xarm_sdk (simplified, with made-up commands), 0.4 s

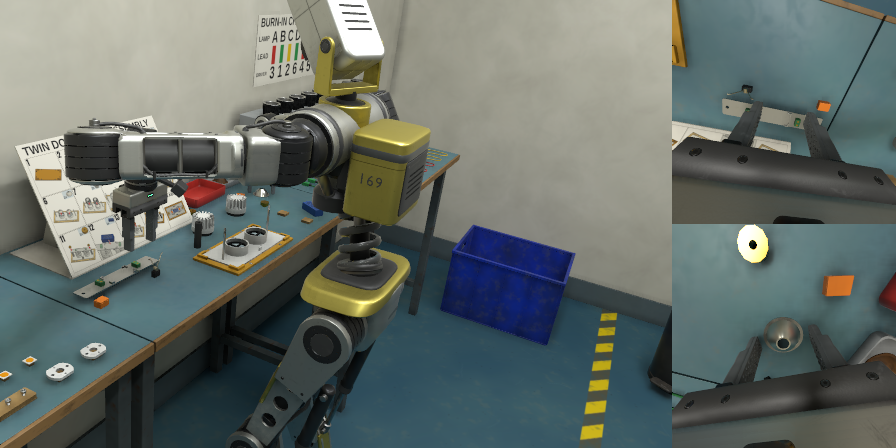R 481 -500 18, 0 0 -100, 83 56 1, 62. L 380 186 122, 1 0 -100, 2 100 0, 54. Base. Camera -421 1150 713, 33 -86 -38, -90 -41 13
right.set_servo_cartesian([480.9, -499.9, 18.0, 179.7, -0.1, 124.1])
right.set_gripper_position(477)
left.set_servo_cartesian([380.1, 186.0, 121.9, -179.9, 0.4, 178.6])
left.set_gripper_position(420)
base.move(0.0, 0.0, 0.0)

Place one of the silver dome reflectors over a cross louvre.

right.set_servo_cartesian([480.9, -499.9, 12.0, 179.7, 0.0, 124.1])
left.set_servo_cartesian([380.4, 186.2, 121.8, -179.9, 0.4, 178.7])
base.move(-0.1, 0.1, 0.0)
